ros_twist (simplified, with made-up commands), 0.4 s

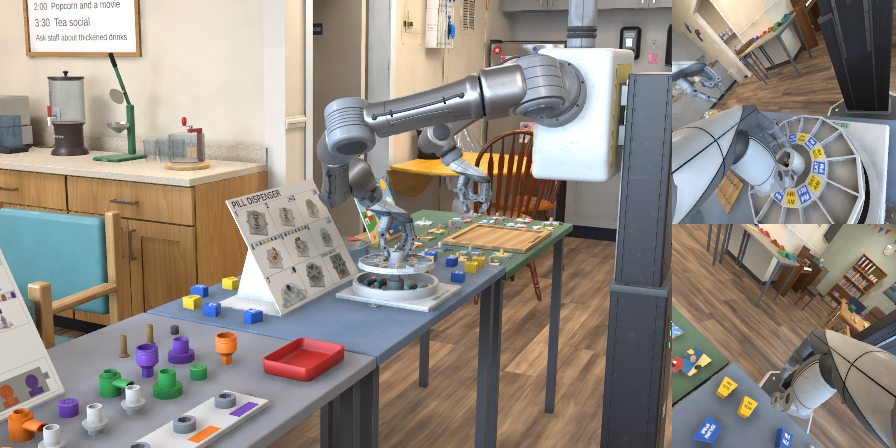R 386 -328 183, 0 0 -100, -98 -18 0, 14, tips 15 29 134, 17 72 135, 7 47 80, -11 44 71. L 490 -11 111, -1 -1 -100, 67 74 -1, 30, tips 15 -27 134, 25 -74 135, 7 -74 136, -11 -68 131. Base. Camera -313 1921 600, 44 -88 -20, -89 -45 0

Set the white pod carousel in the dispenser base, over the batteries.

right_twist: {linear: {x: 0.000, y: -0.001, z: 0.000}, angular: {x: 0.00, y: 0.00, z: 0.00}}
right_gripper: {position: 0.013}
right_thumb: {thumb_x: 0.000, thumb_y: 0.000, thumb_z: 0.000}
right_index: {index_x: 0.000, index_y: 0.000, index_z: 0.000}
right_middle: {middle_x: 0.000, middle_y: 0.000, middle_z: 0.000}
right_ring: {ring_x: 0.000, ring_y: 0.000, ring_z: 0.000}
left_twist: {linear: {x: 0.000, y: 0.001, z: -0.004}, angular: {x: 0.01, y: -0.01, z: -0.01}}
left_gripper: {position: 0.016}
left_thumb: {thumb_x: 0.000, thumb_y: 0.000, thumb_z: 0.000}
left_index: {index_x: 0.000, index_y: 0.000, index_z: 0.000}
left_middle: {middle_x: 0.000, middle_y: 0.000, middle_z: 0.000}
left_ring: {ring_x: 0.000, ring_y: 0.000, ring_z: 0.000}
cmd_vel: {linear: {x: 0.000, y: 0.000}, angular: {z: 0.000}}
